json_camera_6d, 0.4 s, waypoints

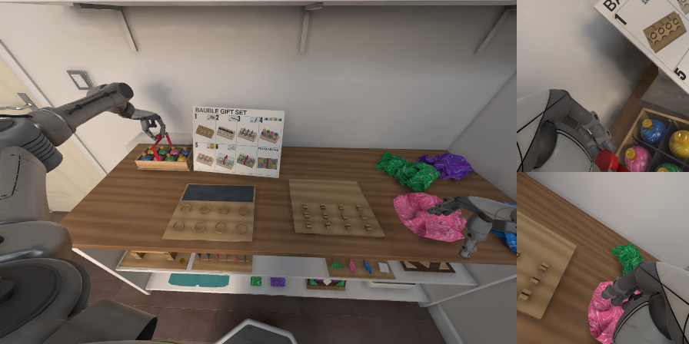R 491 151 447, 0 74 67, 24 -65 72, 104, tips 9 -10 133, 25 112 135, 6 113 135, -11 113 131. L -471 -169 809, 0 73 69, -51 59 -63, 17, tips 16 -33 134, 26 -66 135, 6 -67 135, -11 -47 60. Base. Head 14 42. Camera 1371, 0 -74 -67
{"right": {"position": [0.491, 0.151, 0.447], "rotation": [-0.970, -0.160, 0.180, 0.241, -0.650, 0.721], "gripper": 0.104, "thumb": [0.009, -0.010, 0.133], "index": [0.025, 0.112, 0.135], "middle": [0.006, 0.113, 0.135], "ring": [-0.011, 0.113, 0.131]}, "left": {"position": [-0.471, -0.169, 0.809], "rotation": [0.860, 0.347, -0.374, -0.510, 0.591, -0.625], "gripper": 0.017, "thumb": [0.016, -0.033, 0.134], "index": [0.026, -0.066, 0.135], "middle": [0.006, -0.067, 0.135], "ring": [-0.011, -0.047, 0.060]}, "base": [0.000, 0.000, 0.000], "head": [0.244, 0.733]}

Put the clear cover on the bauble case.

{"right": {"position": [0.491, 0.151, 0.447], "rotation": [-0.970, -0.161, 0.180, 0.241, -0.651, 0.720], "gripper": 0.104, "thumb": [0.009, -0.010, 0.133], "index": [0.025, 0.112, 0.135], "middle": [0.007, 0.113, 0.135], "ring": [-0.011, 0.113, 0.131]}, "left": {"position": [-0.470, -0.152, 0.825], "rotation": [0.852, 0.347, -0.392, -0.523, 0.572, -0.632], "gripper": 0.003, "thumb": [0.014, -0.054, 0.126], "index": [0.024, -0.055, 0.131], "middle": [0.006, -0.056, 0.130], "ring": [-0.011, -0.046, 0.061]}, "base": [0.000, 0.000, 0.001], "head": [0.249, 0.732]}
